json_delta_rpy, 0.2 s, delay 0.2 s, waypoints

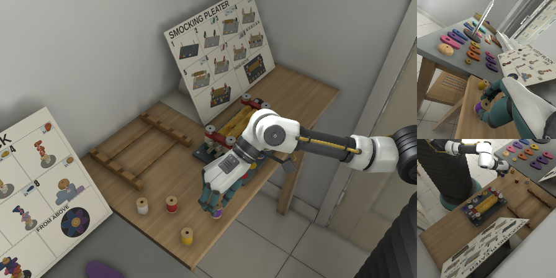R 552 -103 54, 13 12 -98, 71 68 18, 19, tips 16 29 124, 24 62 126, 6 64 125, -10 41 58, -21 40 52. Base. Camera 536 402 789, 6 -70 -71, -99 -12 3

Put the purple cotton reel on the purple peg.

{"arm": {"position": {"x": -40.3, "y": -79.4, "z": 39.6}, "rotation": {"roll": 0.1, "pitch": 0.1, "yaw": -17.6}, "grip": 0.05, "thumb": {"thumb_x": 1.5, "thumb_y": 14.1, "thumb_z": -4.0}, "index": {"index_x": -1.4, "index_y": -7.6, "index_z": -2.2}, "middle": {"middle_x": -0.2, "middle_y": -6.6, "middle_z": -3.1}, "ring": {"ring_x": -1.0, "ring_y": 1.1, "ring_z": -1.5}, "little": {"little_x": 0.1, "little_y": 0.7, "little_z": -1.1}}, "base": {"forward": 0.6, "left": -0.2, "turn_left": 0.0}}
